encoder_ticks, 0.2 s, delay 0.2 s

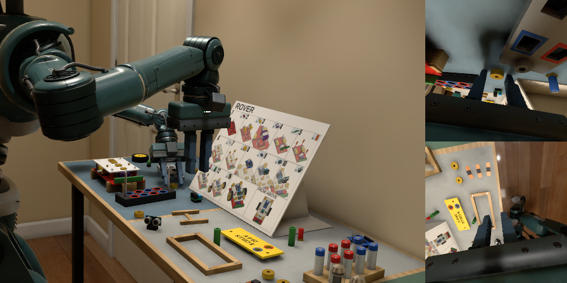R joints 116 102 -103 128 -86 103 -68, 280 -420 221, 0 0 -100, -100 -10 0, 19. L joints 61 40 -81 78 -72 61 -74, 489 122 20, -9 -61 -79, 99 -15 0, 34. Torso joints 407. Base. Camera -180 -1287 471, 48 85 -20, 87 -48 5
3373,3210,877,3507,1069,3224,1270,19,2742,2506,1129,2939,1223,2737,1204,34,407,0,0,2048

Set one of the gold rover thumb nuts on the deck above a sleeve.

3373,3210,877,3506,1069,3224,1270,19,2762,2519,1135,2967,1224,2752,1230,34,407,0,0,2048
